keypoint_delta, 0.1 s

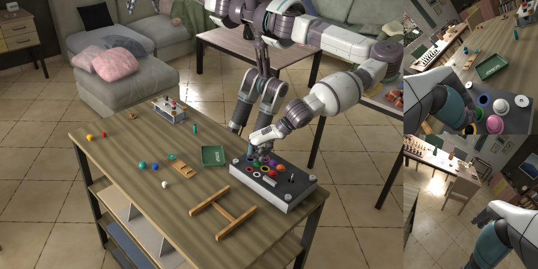R -309 550 1867, 1 100 0, -97 1 -25, 119, tips 21 -14 152, 30 130 154, 6 130 155. L 228 876 1024, -1 100 0, 100 1 5, 0, tips 22 -46 152, 25 -66 154, 8 -54 92. Base. Camera 1862, 0 60 80, 100 0 0

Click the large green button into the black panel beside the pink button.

R500500499i500500500 L501513500505500501496500501t500501501i499494501m500500502 B500500500
